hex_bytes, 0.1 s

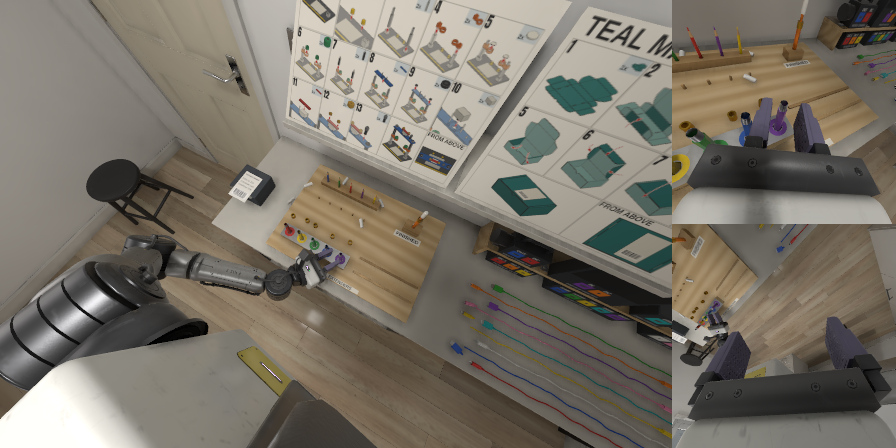R 348 218 -143, 0 100 0, 50 0 -87, 94. L -14 681 150, 83 27 49, 51 1 -86, 30. Base. Head 37 69. Camera 813, 0 93 36, 100 0 0

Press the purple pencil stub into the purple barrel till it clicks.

8008008008008008000008617A88278337657B4BA3800800800800800
